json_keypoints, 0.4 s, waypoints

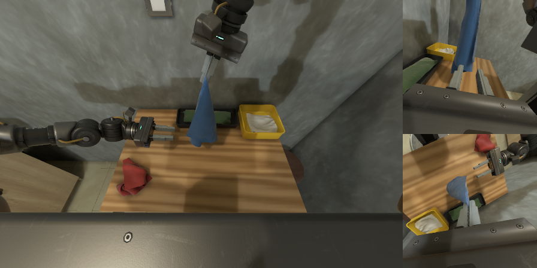R 461 -11 385, -1 29 -96, 21 94 28, 2. L 423 116 176, -1 -99 -10, -100 1 0, 30. Base. Head 0 55. Camera 122 0 603, 57 0 -82, 0 -100 0
{"right": {"points": [461.6, -45.9, 500.2, 458.5, -21.1, 382.3, 463.2, -0.6, 388.5]}, "left": {"points": [425.0, 234.9, 188.3, 398.2, 115.9, 175.8, 448.5, 115.2, 175.6]}, "base": [0.0, 0.0, 0.000], "head": [0.001, 0.961]}

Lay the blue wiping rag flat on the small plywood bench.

{"right": {"points": [461.5, -45.8, 500.3, 458.4, -20.9, 382.4, 463.0, -0.7, 388.6]}, "left": {"points": [425.3, 226.2, 186.9, 400.5, 107.4, 176.4, 442.7, 106.1, 176.3]}, "base": [0.2, 0.0, 0.000]}
